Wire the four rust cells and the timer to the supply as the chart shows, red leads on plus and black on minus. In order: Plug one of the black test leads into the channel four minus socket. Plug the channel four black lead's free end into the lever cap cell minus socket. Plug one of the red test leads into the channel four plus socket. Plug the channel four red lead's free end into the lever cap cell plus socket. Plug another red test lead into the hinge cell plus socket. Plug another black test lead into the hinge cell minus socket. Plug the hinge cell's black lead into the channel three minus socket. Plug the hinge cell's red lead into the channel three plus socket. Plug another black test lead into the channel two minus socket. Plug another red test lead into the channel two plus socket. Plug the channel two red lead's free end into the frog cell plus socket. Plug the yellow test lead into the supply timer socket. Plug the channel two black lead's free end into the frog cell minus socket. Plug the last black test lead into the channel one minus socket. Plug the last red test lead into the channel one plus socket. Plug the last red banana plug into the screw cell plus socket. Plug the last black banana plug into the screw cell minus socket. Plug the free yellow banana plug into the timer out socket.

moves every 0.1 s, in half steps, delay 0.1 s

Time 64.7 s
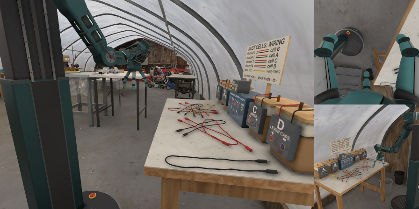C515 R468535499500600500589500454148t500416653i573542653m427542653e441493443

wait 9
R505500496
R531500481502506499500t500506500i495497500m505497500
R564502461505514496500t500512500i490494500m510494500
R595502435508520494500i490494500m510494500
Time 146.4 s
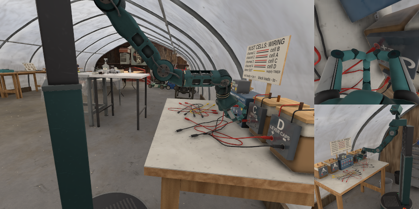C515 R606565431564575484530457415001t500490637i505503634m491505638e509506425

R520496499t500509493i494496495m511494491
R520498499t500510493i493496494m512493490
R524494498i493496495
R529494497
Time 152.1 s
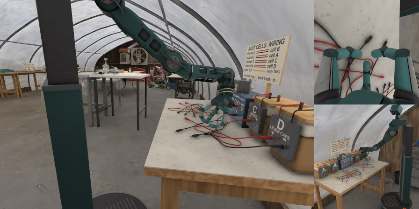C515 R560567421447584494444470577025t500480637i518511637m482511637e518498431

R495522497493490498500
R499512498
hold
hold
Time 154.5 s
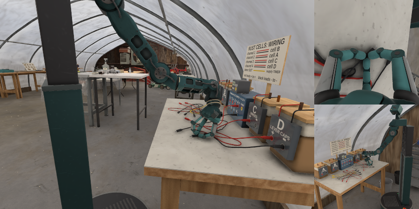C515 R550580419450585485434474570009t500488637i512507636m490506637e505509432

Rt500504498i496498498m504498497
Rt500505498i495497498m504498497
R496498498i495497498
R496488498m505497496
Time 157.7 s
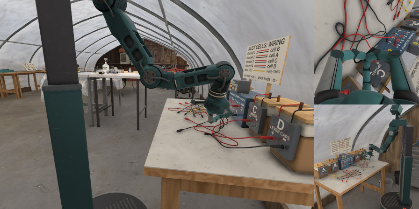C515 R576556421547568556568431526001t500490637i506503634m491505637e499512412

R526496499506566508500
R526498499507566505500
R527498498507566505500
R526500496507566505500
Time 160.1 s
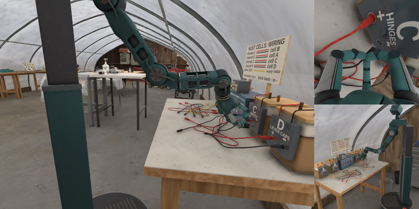C515 R601564415563574478526453416001t500490638i506503634m491505638e503511420

R514500498
R513498500
R513496500
R513496500
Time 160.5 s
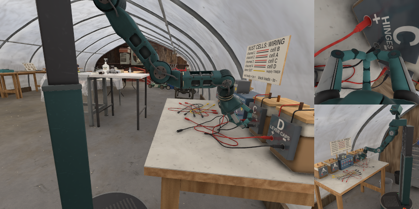C515 R604565415563575478526453416001t500490638i506503634m491505638e506508420

R516496500t500509494i495497496m511494491
R519496497t500510493i494496495m512493490
R520498496i493496494m513493489
R523496496i493496495
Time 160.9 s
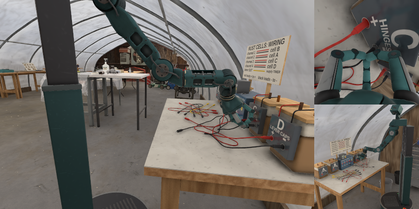C515 R605565415562575478526453416001t500490638i505503634m491505638e509506420

R529494497
R533494496
R536496493
R535496494m513492490
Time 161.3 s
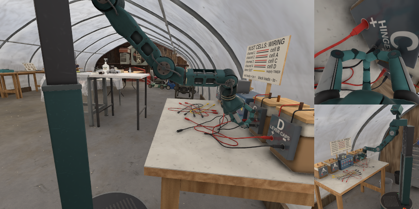C515 R606565415562576478527454416001t500490637i505503633m490506637e511504419

hold
R525494495
R516494497
R504500499
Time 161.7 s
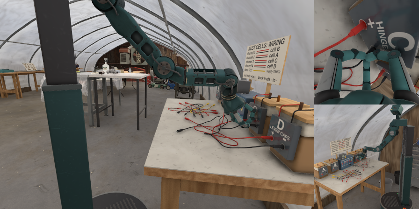C515 R607564415563575478526453416001t500490637i505503633m490506638e511504419

R493500501
R493500501
Rt500509494i495497496m512493491
R494500500t500510493i494496495m513493490
Rm513492489
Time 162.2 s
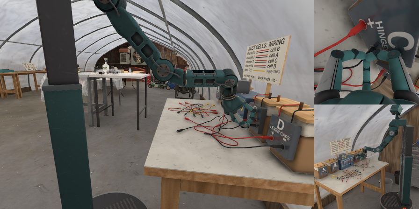C515 R607564415563574478526453416001t500490638i505503634m491505638e509506420

hold
Rt500505494i498499497m508496492
Rt500496497i506504500m498501496
Rt500490499i512507502m492505498
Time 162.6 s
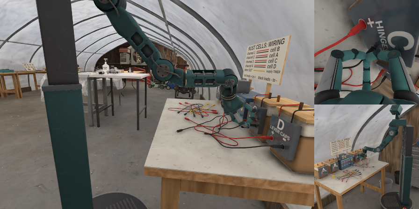C515 R606564415563574478526453416001t500490638i505503634m491505638e509506420

Rt500488501i512507503m490506499
Rt500492501
Rm496502501
hold
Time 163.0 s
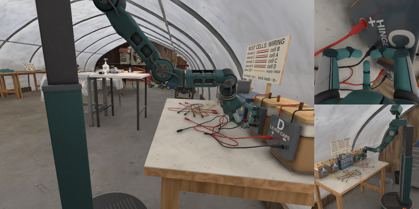C515 R606564415563574478526453416025t500479637i517510636m482510636e509506420

R498498501
R490480506
R475462511497496500500
R446456514490476501500
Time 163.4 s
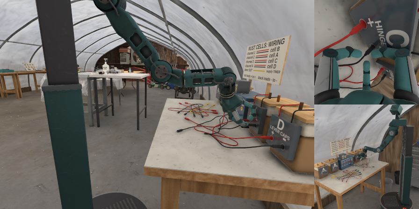C515 R604561416563574478526453416026t500479637i518510636m482511637e507507420

R424460515483456501500
R415474514480444501500
R416488516482438500500
R424496515483434499500
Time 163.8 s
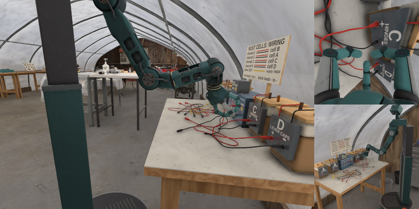C515 R588553420568572492552443436026t500479637i518510636m482511637e495515421

R429500516486434496500
R435500516487436490500
R438500516487438482500
R442502515486438480500
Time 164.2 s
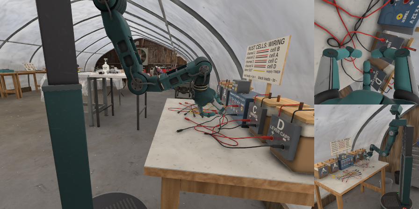C515 R573553424571568518571434474026t500479637i518510636m482511637e484520420

R448504513484438482500
R454506513483438483500
R456506514484438485500
R461506512481438487500
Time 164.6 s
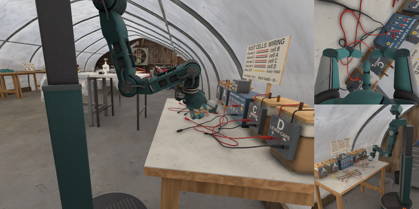C515 R561553428565562544563424515026t500479637i518510636m482511637e474523420

R464508510478438490500
R467508510478438493500
R469508510478438493500
R472508511478436495500
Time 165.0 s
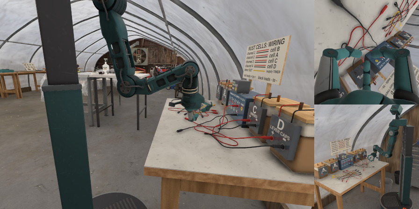C515 R552555430545566560541425553026t500479637i518510636m482511637e473524420

R475508511475438498500
R478508508474438501500
R481508508474438504500
R482508510475440505500
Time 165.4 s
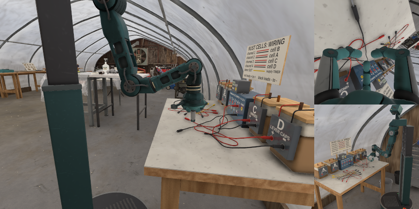C515 R546557432515578561508437577026t500479637i518510636m482511637e476523421

R484508509477440509500
R487508509475440514500
R489508509476440518500
R492510509477442522500
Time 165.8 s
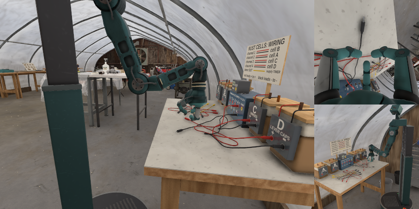C515 R542559434483588545474452584026t500479637i518510636m482511637e483521424

R493510511478444527500
R495510512480448532500
R498510513479450534500
R500514513477446519500
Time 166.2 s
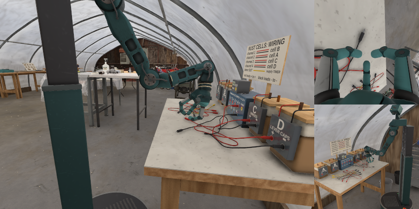C515 R540562435450585517451456575026t500479637i518510636m482511637e494516429

R502518514479442500500
R502520514481444490500
R503522513481450487500
R503526510485464489500
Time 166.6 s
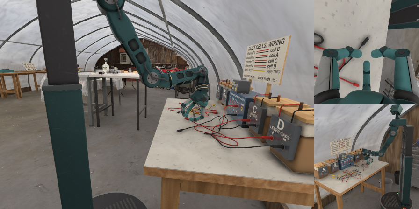C515 R540566437449584480423467555026t500479637i518510636m482511637e494515437

R504528507491478492500
R503522503496490495500
R501510502
R500504500
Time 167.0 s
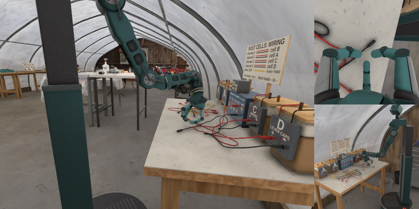C515 R541571438457585468414474544026t500479637i518510636m482511637e489517439

hold
hold
R485512489
R468522478
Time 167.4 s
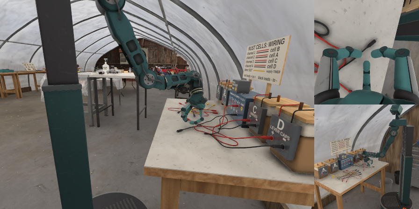C515 R541571438458585468414474544026t500479637i518510636m482511637e489517439

R462524474
R468524478
R481524487
R493522495
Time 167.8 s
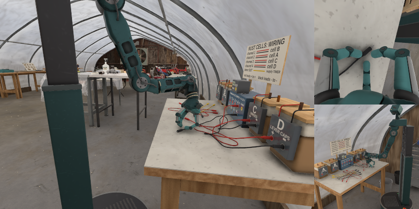C515 R534577433458585468414474545026t500479637i518510636m482511637e482520436

R500520500
R501516502
R500508500
Rt500505500i496497500m504498500
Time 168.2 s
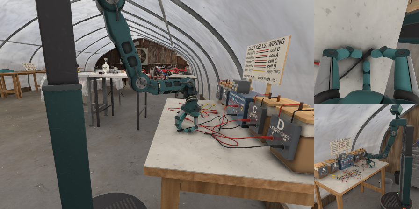C515 R533580433458585468414474544025t500479636i518510636m483510636e481521435

hold
hold
Rt500504500i495497500m503498501
Rt500504500m503498501
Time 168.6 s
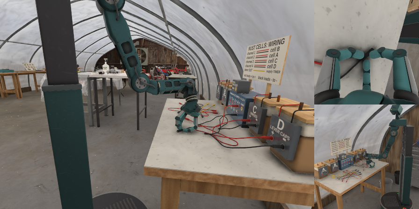C515 R534580433458585469414474544016t500484636i514508637m486508636e481521435

Ri496497500m503498501
R499506498498500501500t500501500i500500499m504498500
R499506498t500499500m504498500
Rm504498500
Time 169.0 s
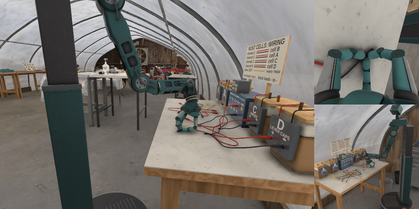C515 R533580433458585469414474544010t500487636i512507636m489506636e481521435

Rt500500499m499500500
Rt500503498i496498498m503498497
Rt500504498
R499498498
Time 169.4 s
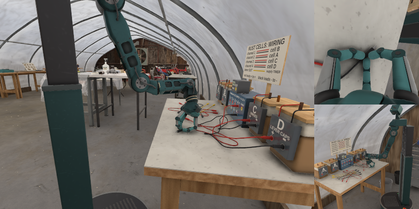C515 R533580433458585469414474544009t500486636i512507635m490506636e481521435

R499488498
R500474500497500503500m504498498
R500462500494500508500t500503499i498499500m505497497
R501458502492500512500t500504498i498499499m506496496
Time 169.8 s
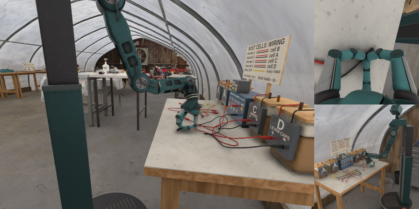C515 R533576432456584468415473545006t500488636i509505634m490506636e481521435

R501462502492500512500t500505497i497499499m507496495
R501472502494500508500i496497497
R500488500t500505497
Ri496498498
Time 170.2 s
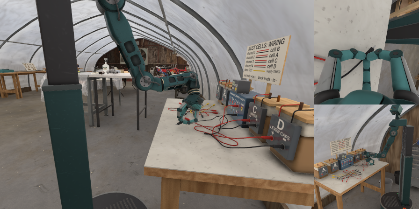C515 R533569432451579463417469546005t500488636i508504633m491505636e485519437

Rt500505497m507496495
hold
hold
R508480506500508500500
R517460517501520502500
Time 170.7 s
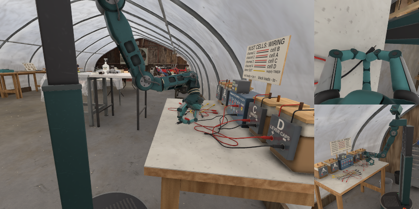C515 R533569432451579463417469546002t500489636i506503632m491505636e486519438

R529452528501538502500
R538452536503552497500
R541454536512546477500
R537462534519534455500
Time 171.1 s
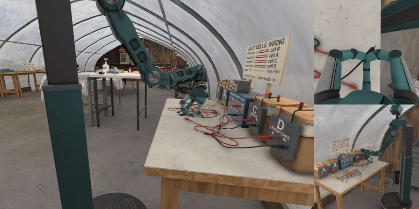C515 R539559439443580479432469566002t500489636i506503632m491505636e497513440

R530466532524532448500t500506497i497498499m508495495
R527468529527534451500t500506496i496498498m509495493
R528472526531538456500t500507495i495497497m510494492
R528476526536542462500t500507496i496498498m510494493
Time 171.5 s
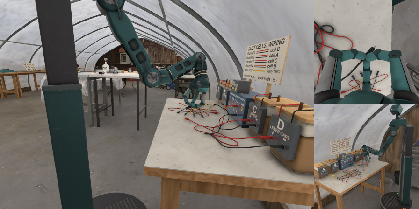C515 R547552447474596506442479579002t500489636i506503633m491505637e493515438

R526478525538544470500t500506496m509495493
R524478522540546476500i497498499m508495494
R521478522543548482500t500506496
R521478522545548488500m509495494
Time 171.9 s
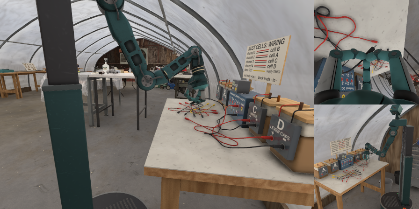C515 R554547453505593537464467587002t500489637i506503633m491505637e488518433

R520480520547548494500
R520480517548548498500
R520480517548548504500
R520480517546548508500
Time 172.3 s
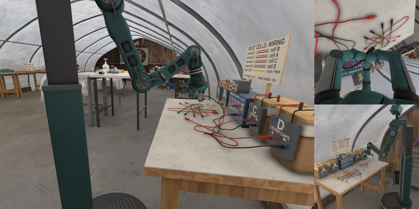C515 R559541458529574560493439579002t500489637i506503633m491505637e484520429

R519482516546548514500
R519480516546548516500
R521478516544546521500
R521478516542544525500
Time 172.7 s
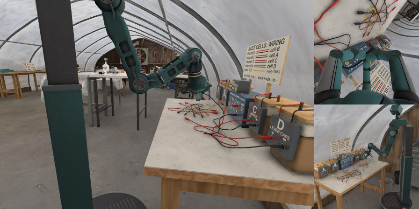C515 R564536462547555569524417549002t500489637i506503634m491505637e483521427

R523478517542544527500
R526478518540546532500t500507496
R527474519537546534500t500507495i496497497m510494492
R528472521534546537500t500508494i495497496m511494491
